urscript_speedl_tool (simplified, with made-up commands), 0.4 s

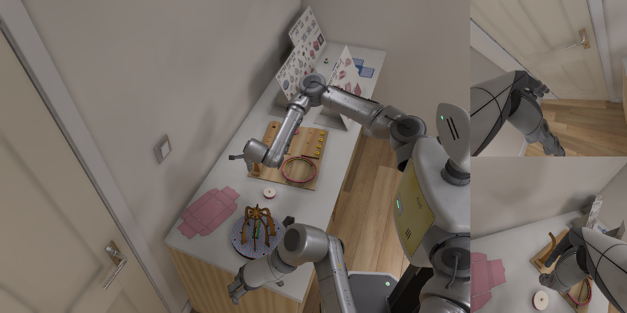R -18 1094 977, -6 100 1, 2 0 100, 6, tips 16 35 134, 17 67 135, 7 47 80, -11 44 71. L -7 896 377, 0 100 0, 98 0 22, 104, tips 9 10 133, 25 -112 135, 6 -113 135, -11 -113 131. Base. Camera 1310, -5 73 69, 100 7 0

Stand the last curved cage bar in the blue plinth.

right: speedl(in_tool([-0.009, 0.218, 0.013, 0.00, -0.08, 0.56]), a=5)
right: rq_move(243)
right: set_thumb([0.000, 0.000, 0.000])
right: set_index([0.000, 0.000, 0.000])
right: set_middle([0.000, 0.000, 0.000])
right: set_ring([0.000, 0.000, 0.000])
left: speedl(in_tool([0.001, 0.000, 0.000, 0.00, 0.00, 0.00]), a=5)
left: rq_move(0)
left: set_thumb([0.000, 0.000, 0.000])
left: set_index([0.000, 0.000, 0.000])
left: set_middle([0.000, 0.000, 0.000])
left: set_ring([0.000, 0.000, 0.000])
set_base([0.000, 0.000, 0.000])
